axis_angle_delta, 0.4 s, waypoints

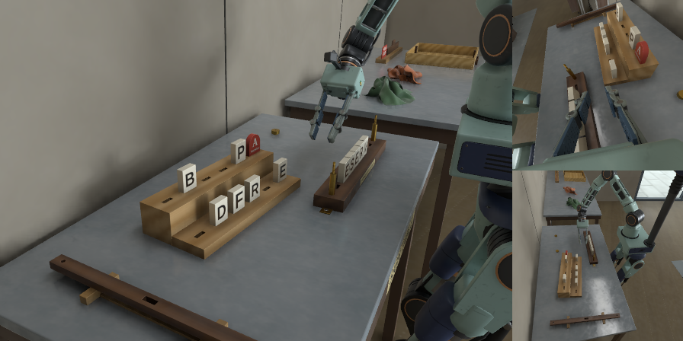R 403 -65 922, 4 72 -69, 100 -6 -1, 36. Base. Camera 84 958 1292, 40 -82 -41, -89 -45 1

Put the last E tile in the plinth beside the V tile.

position: 6.5 10.8 -1.9; rotation: 0.04 -0.20 -0.98 2.9
